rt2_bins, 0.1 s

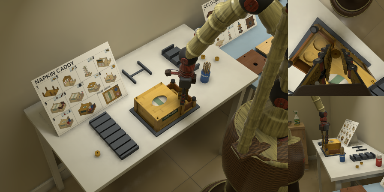R 368 251 123, 1 0 -100, -87 50 -1, 23. Base. Camera -622 863 1447, 61 -25 -75, -38 -92 0

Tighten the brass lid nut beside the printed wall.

0 128 128 128 128 129 166 182 128 128 128
